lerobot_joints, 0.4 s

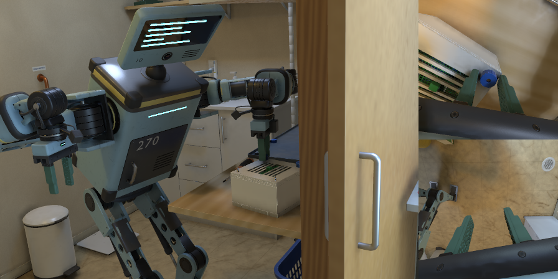R joints 126 104 -72 129 105 -109 5, 290 -473 172, 0 0 -100, 39 -92 0, 50. L joints 127 31 -88 104 -83 95 94, 484 112 121, -1 0 -100, -34 94 1, 32. Torso joints 357. Base. Camera 1301 -970 542, -67 69 -26, 73 68 -7
{"right_j1.pos": 126.2, "right_j2.pos": 103.6, "right_j3.pos": -71.5, "right_j4.pos": 129.2, "right_j5.pos": 104.7, "right_j6.pos": -109.1, "right_j7.pos": 5.0, "right_grip.pos": 46, "left_j1.pos": 127.2, "left_j2.pos": 30.9, "left_j3.pos": -87.6, "left_j4.pos": 104.4, "left_j5.pos": -82.8, "left_j6.pos": 94.6, "left_j7.pos": 94.0, "left_grip.pos": 29, "t1.pos": 356.7, "forward.pos": 0.0, "left.pos": 0.0, "turn_left.pos": 0.0}

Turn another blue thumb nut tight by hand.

{"right_j1.pos": 126.2, "right_j2.pos": 103.6, "right_j3.pos": -71.6, "right_j4.pos": 129.2, "right_j5.pos": 104.6, "right_j6.pos": -109.1, "right_j7.pos": 5.0, "right_grip.pos": 46, "left_j1.pos": 127.3, "left_j2.pos": 30.9, "left_j3.pos": -87.8, "left_j4.pos": 104.4, "left_j5.pos": -82.7, "left_j6.pos": 94.4, "left_j7.pos": 105.9, "left_grip.pos": 0, "t1.pos": 356.7, "forward.pos": 0.0, "left.pos": 0.1, "turn_left.pos": 0.0}
